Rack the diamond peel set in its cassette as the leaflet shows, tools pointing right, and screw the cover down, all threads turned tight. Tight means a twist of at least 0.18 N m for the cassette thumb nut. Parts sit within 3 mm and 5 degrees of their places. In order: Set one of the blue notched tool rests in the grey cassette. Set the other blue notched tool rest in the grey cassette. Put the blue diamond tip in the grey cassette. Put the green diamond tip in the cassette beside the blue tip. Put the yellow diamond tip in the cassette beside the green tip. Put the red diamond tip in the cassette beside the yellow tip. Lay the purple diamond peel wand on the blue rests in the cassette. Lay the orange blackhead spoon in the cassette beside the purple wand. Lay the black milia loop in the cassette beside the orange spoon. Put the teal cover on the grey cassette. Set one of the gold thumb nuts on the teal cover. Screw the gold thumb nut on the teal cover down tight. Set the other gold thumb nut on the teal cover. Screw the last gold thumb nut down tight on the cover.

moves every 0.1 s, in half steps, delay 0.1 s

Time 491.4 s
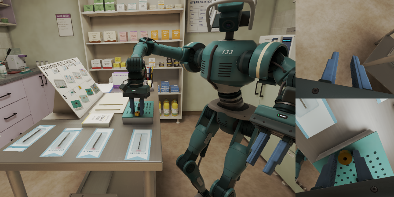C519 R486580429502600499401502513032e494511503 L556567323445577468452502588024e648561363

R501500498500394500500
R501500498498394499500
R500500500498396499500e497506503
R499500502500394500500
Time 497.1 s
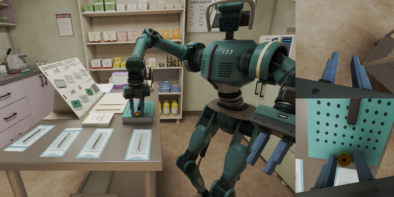C519 R486580429502600498589499546034e499500500 L556567323445577468452502588024e648561363

R498500499500396500500
R500500497500394500500
R500500500500396500500e495512503
R500500500499394502500
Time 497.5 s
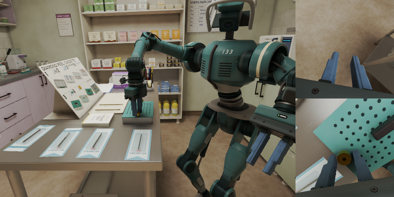C519 R486580429502600498530501595032e497504501 L556567323445577468452502588024e648561363

R500500500499396502500
R500500500500394500500
R501500498500394500500
R501500498500394500500
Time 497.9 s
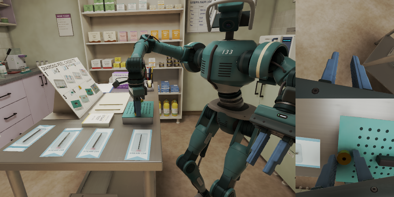C519 R486580429502600498454503589032e496508502 L556567323445577468452502588024e648561363

R500502500500394500500
R500502500500396500500
R500500500498396499500
R500500500500394500500e497508503
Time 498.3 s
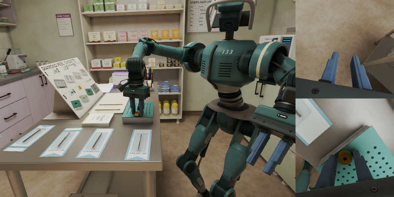C519 R486580429503600499405503530032e494512503 L556567323445577468452502588024e648561363

R500500500499396502500
R501500498499396502500
R500500500500394500500
R500500500500394500500
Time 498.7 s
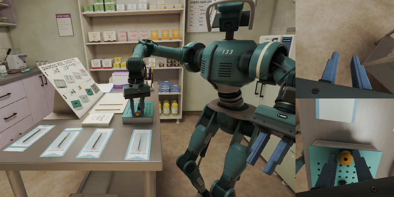C519 R486580429502600498411501455032e494514504 L556567323445577468452502588024e648561363

R500500500500394500500
R500500500500394500500
R500500500500394500500e499504502
R500500500500394500500
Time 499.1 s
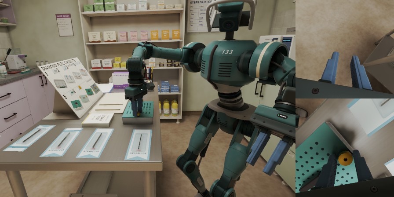C519 R486580429502600498469499405032e493516504 L556567323445577468452502588024e648561363

R501500498500394500500
R501500498500396500500
R500500500500394500500
R500500500500394500500
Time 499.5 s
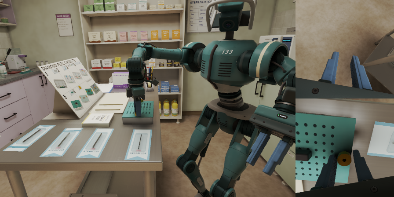C519 R486580429502600498545498411032e493518504 L556567323445577468452502588024e648561363

R500500500500394500500
R500500500500402500500
R500500500500438500500
R500500500500476500500
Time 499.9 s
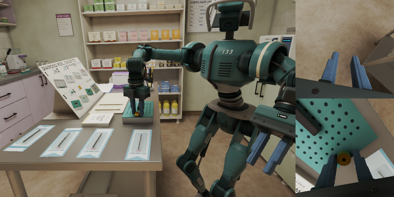C519 R486580429502600498590497456032e492520504 L556567323445577468452502588024e648561363

hold
hold
R500500500500518500488
R500500500500538500500e502490501
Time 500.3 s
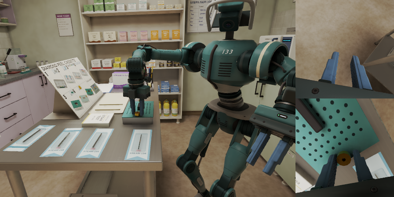C519 R486580429502600499589497454030e492520504 L556567323445577468452502588024e648561363

R500500500500566500500
R503500500500592500500
R503500500500604500500
R503500500500606500494
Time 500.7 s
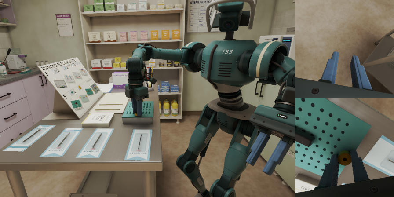C519 R485580429502600498546498411024e493518504 L556567323445577468452502588024e648561363

R503500500500606500500e503488497
R503500500500606500500
R503500500501604498500
R503500500500604497500
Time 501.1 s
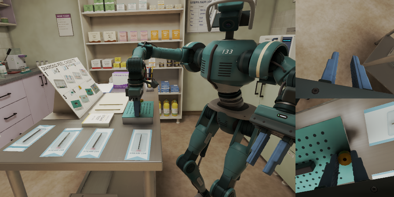C519 R485580429502600499471499404024e493516504 L556567323445577468452502588024e648561363

R502500501500606500500e504484498
R502500501500606500500
R502500501500606500500
R502500501501606498500
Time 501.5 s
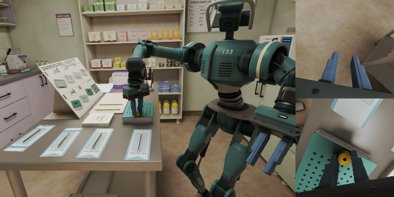C519 R485580429502600498412501453024e494514504 L556567323445577468452502588024e648561363

R502500501501606498500
R502500501500608500500
R502500501500606500500e504486498
R502500501501606498500
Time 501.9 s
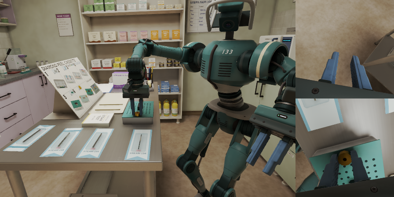C519 R485580429502600498405502530024e494511503 L556567323445577468452502588024e648561363

R502500501501604498500
R502500501501606498500e507482498
R502500501500606500500
R502500501500606500500
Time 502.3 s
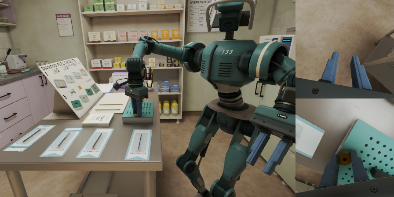C519 R485580429502600498453502588024e496508502 L556567323445577468452502588024e648561363

R502500501501606498500
R502500501501604498500
R502500501500604500500e509480495
R502500501500606500500
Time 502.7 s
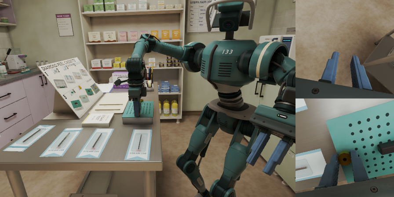C519 R485580429502600498528501596024e497505501 L556567323445577468452502588024e648561363

R502500501500608500500
R500500503501606498500
R500500503501606498500
R500500503500600500500
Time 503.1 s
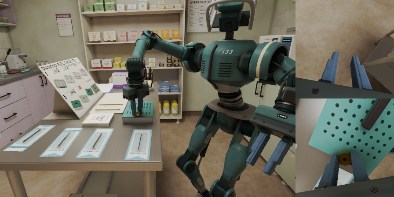C519 R486580429502600498588499548024e499501500 L556567323445577468452502588024e648561363

R500500503500564500500
Re507490495
hold
hold
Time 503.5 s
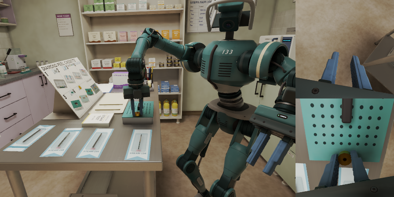C519 R486580429502600498598499521024e501499499 L556567323445577468452502588024e648561363

R500500503500482500510
R500500503500462500508
R500500500500432500500
R500500497500408500500
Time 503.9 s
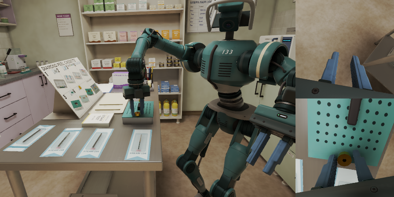C519 R486580429502600498588499547032e499501500 L556567323445577468452502588024e648561363

R498500499500396500500
R500500500500396500500
R500500500500394500500
R500500500500394500500
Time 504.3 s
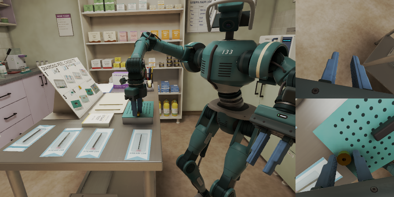C519 R486580429502600498530501595032e497505501 L556567323445577468452502588024e648561363

R500500500499396502500
R501500498499396502500
R500500500500394500500
R500500500500396500500
